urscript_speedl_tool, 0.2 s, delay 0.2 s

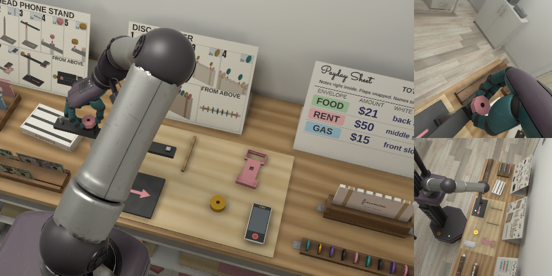R -272 1025 785, 0 100 -1, -98 0 -18, 27, tips 14 25 124, 24 67 125, 6 68 125, -10 43 56, -22 41 51. Base. Camera 1359, 2 81 58, 100 -3 0

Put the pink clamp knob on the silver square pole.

speedl(in_tool([0.004, 0.001, 0.000, -0.02, -0.03, 2.08]), a=5)
rq_move(223)
set_thumb([0.000, 0.000, 0.000])
set_index([0.000, 0.000, 0.000])
set_middle([0.000, 0.000, 0.000])
set_ring([0.000, 0.000, 0.000])
set_little([0.000, 0.000, 0.000])
set_base([0.000, 0.000, 0.00])
